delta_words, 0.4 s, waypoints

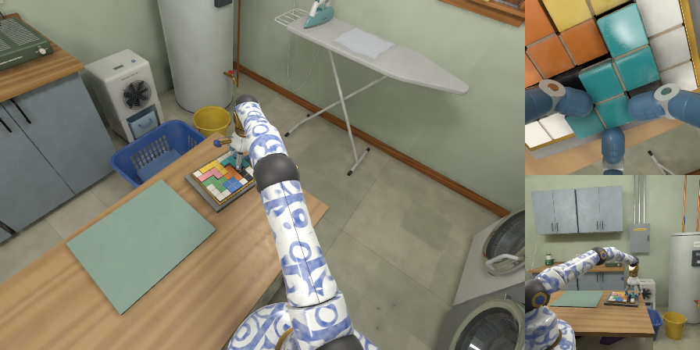R -6 770 651, -3 100 1, 16 0 99, 27, tips 0 -25 133, 18 11 132, -16 10 132. Base. Camera 805, 8 79 61, 100 -9 0

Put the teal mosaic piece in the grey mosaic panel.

R down 3 tipaway 0 close 15t500507495i495495497m504493496
